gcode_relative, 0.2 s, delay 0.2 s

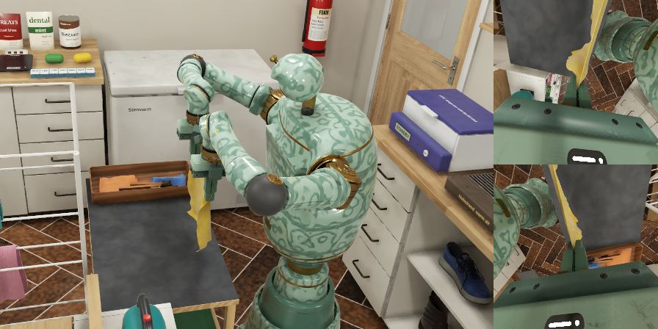R 378 -102 271, 4 2 -100, 100 1 4, 2. L 380 111 271, 3 1 -100, -100 -1 -3, 2. Base. Camera 712 1371 1132, -28 -82 -50, -96 28 8

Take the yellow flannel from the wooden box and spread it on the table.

T1 G91 G1 X-0.9 Y-0.1 Z-0.5 A0.0 B0.0 C0.0 S0.5
T2 G91 G1 X-0.8 Y-0.2 Z-0.2 A0.0 B0.0 C0.0 S0.0
